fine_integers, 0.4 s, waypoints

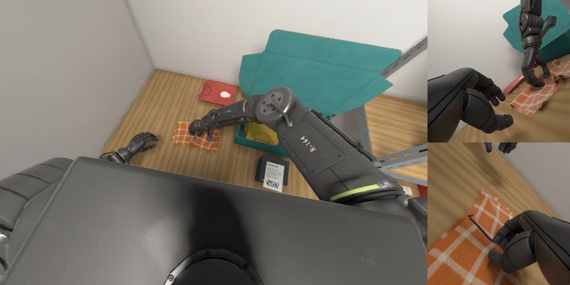R 436 163 811, 0 2 -100, 10 99 2, 13, tips 14 32 102, 18 56 104, 4 59 104, -11 58 102, -23 59 92. L 330 339 873, 55 -38 -74, -66 35 -67, 23, tips 13 -21 105, 18 -57 106, 3 -57 105, -11 -58 102, -24 -59 92. Base. Camera 111 14 1491, 40 7 -91, 18 -98 0
43641,16346,81148,1650,31360,354,1276,1399,3183,10162,1755,5586,10396,355,5851,10425,-1062,5771,10222,-2321,5904,9202,32992,33919,87321,-13460,23170,-9332,2334,1285,-2111,10484,1780,-5694,10581,330,-5716,10528,-1065,-5758,10195,-2356,-5898,9194,0,0,0

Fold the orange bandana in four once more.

43537,16290,80903,1653,31373,348,2045,1259,2459,10430,1751,5784,10564,351,5799,10448,-1062,5274,10225,-2319,5416,9194,32996,33897,87316,-13466,23173,-9332,2329,1249,-2087,10458,1782,-5689,10583,327,-5731,10533,-1063,-5763,10192,-2343,-5845,9184,3,-10,-1
